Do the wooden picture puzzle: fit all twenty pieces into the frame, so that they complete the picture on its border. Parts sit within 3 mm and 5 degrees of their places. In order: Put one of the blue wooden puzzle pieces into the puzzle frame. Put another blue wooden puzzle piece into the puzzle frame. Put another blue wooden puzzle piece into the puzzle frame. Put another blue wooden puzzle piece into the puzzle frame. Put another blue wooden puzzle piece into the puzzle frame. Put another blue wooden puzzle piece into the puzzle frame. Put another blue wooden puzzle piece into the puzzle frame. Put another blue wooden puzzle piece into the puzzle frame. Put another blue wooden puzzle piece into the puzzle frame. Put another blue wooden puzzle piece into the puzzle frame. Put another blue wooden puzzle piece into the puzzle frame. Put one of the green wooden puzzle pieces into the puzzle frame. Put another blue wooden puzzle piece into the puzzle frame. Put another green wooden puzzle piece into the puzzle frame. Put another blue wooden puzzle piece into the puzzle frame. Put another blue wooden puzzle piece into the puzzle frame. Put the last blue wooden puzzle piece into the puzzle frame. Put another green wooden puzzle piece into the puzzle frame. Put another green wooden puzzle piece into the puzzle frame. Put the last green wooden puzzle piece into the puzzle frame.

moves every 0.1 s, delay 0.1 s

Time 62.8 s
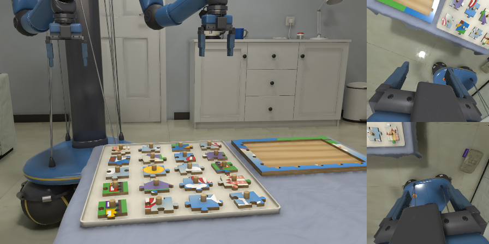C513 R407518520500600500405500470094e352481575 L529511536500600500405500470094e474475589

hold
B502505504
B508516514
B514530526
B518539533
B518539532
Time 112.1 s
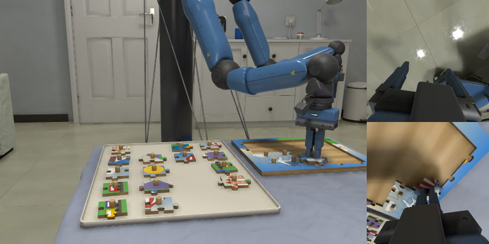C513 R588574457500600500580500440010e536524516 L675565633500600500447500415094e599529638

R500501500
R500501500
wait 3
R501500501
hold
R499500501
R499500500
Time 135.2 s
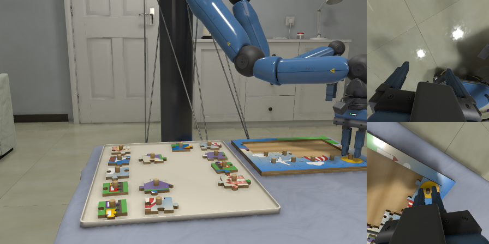C513 R615573461500600500571500429026e553513511 L675565633500600500447500415094e599529638

R461492494500548500500
R446495491500551500500
R438497491501552500500
R435497491501551501500
R434498490500551501500
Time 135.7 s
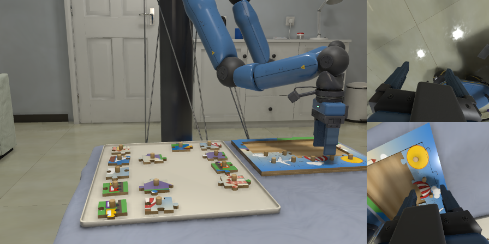C513 R591569457501600500487500401062e538523515 L675565633500600500447500415094e599529638

R434498490500552501500
R434498490500552500500
R434499490500552500500
R434500490501552501500
R434500490501552501500
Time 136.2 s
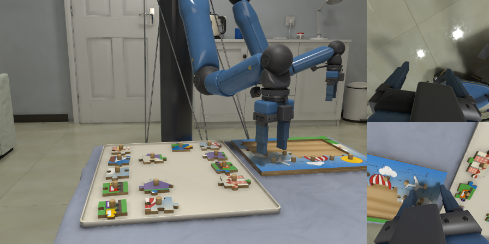C513 R551568451501600500406501466062e518531522 L675565633500600500447500415094e599529638

R434500490500552501500
R433501490500552501500
R433501490500552501500
R433501490500552500500
R434502490500551500500
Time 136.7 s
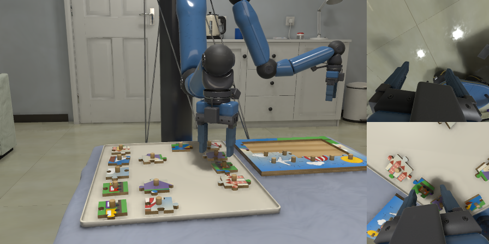C513 R515568446501600500421500561062e508532522 L675565633500600500447500415094e599529638

R434502489500552501500
R433502489500552501500
R434503489500551501500
R437503489500550501500
R441503491500546501500
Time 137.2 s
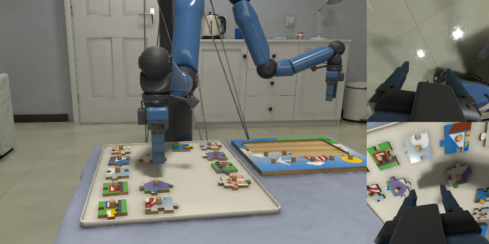C513 R478569441501600500508500600062e497528515 L675565633500600500447500415094e599529638

R454503493500535501500
R470503495500523501500
R485502497500511501500
hold
hold
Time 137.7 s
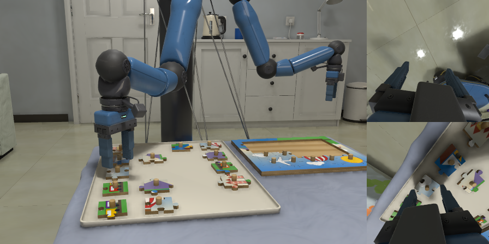C513 R461571438500600500553500585062e491526511 L675565633500600500447500415094e599529638

hold
hold
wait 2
R499507500500500500460
R499514500500500500460
R499513500500500499460
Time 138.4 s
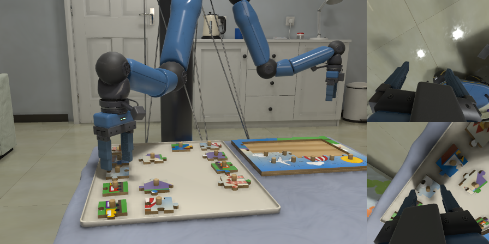C513 R460574438500600500553500585062e491526511 L675565633500600500447500415094e599529638

R500508500
R500503500500500500460
R500500500500500501460
hold
R500500500
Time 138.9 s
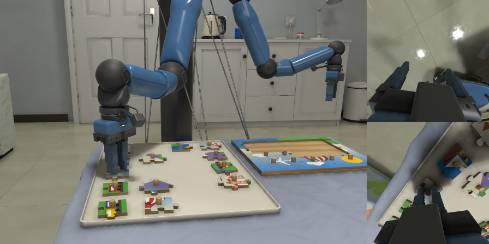C513 R460576438500600500553500585019e491526511 L675565633500600500447500415094e599529638

hold
hold
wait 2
R500492500500492499500
R502484500500482499500
R510482502500469500500
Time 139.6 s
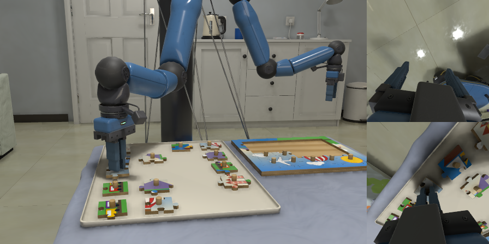C513 R461573438500600500541500591010e491526511 L675565633500600500447500415094e599529638

R522485506500457500500
R539490510500451500500
R553495513500449500500
R561497514500448500500
R564497515501448500500
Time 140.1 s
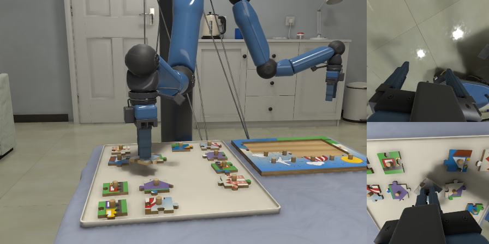C513 R484568443500600499452500588010e500530519 L675565633500600500447500415094e599529638

R565498516501448499500
R565498516500448499500
R565498515500447499500
R565499515500447500500
R565500516500448500500
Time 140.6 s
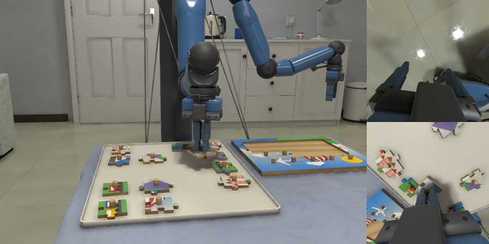C513 R520567452499600499400499506010e510533528 L675565633500600500447500415094e599529638

R565499516500448499500
R565500515501448499500
R566501515501447500500
R566501515501447500500
R565501515501448499500
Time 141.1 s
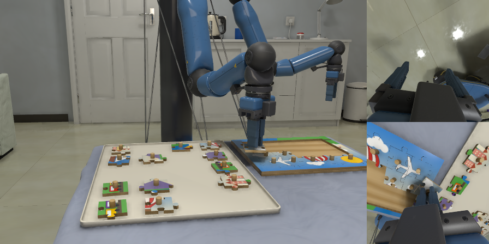C513 R553567460499600500435499424010e517533528 L675565633500600500447500415094e599529638

R566501515500448499500
R566502516500447499500
R566502515500447499500
R566502515500448499500
R563503515500450499500
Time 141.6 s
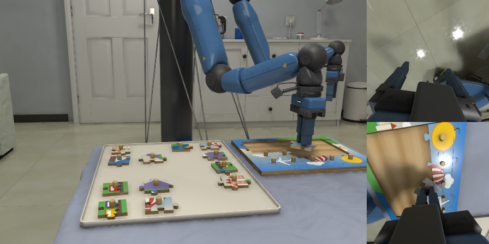C513 R592568470499600500539500408010e535527523 L675565633500600500447500415094e599529638

R558503513500454499500
R545502510500465499500
R530502506500477500500
R515501502500488500500
hold
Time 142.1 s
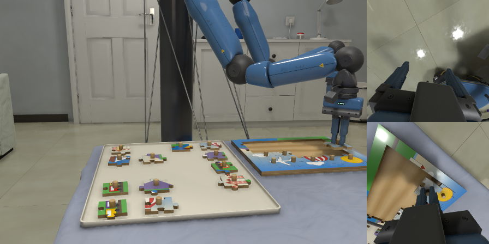C513 R613570475499600500583501445010e548520520 L675565633500600500447500415094e599529638

R500500500500500499500
R500500500
hold
hold
hold
R499505500
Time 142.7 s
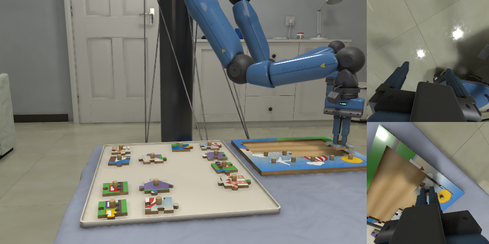C513 R613570475500600500583500445010e548520520 L675565633500600500447500415094e599529638

R499510500
R500510500
R500507500
R500504500
R500503500
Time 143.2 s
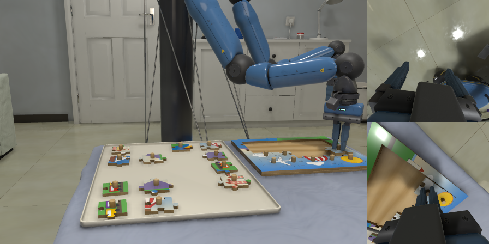C513 R613574475500600500583500445010e548521520 L675565633500600500447500415094e599529638

hold
hold
hold
R500502500
R500505500
hold
